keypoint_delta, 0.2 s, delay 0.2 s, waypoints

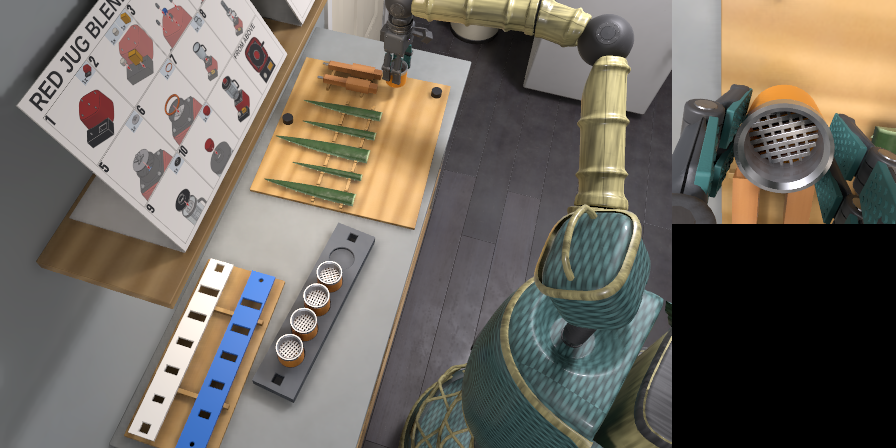R 163 1265 1267, 2 100 -1, -46 0 -89, 56. Base. Camera 2223, 0 86 52, 100 0 0

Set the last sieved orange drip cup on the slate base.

R476483415511499490491500514 B500500499
